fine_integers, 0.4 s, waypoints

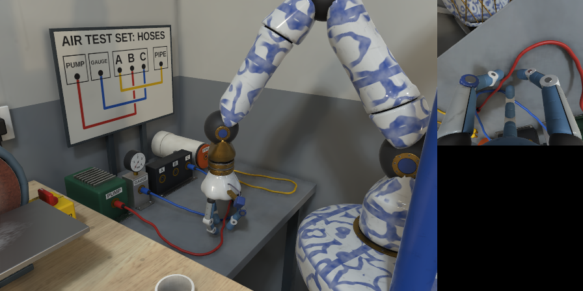R 351 235 26, 4 -3 -100, 57 82 0, 28, tips 0 -22 147, 19 11 147, -19 11 146. Base. Camera -265 607 506, 80 -48 -36, -51 -86 1
35054,23466,2600,9287,29525,-245,2779,0,-2153,14652,1900,1090,14654,-1936,1097,14627,0,0,0

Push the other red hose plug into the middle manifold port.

35032,23439,1647,9323,29474,-181,1728,0,-1491,14653,1500,890,14654,-1536,897,14627,-10,-11,-1
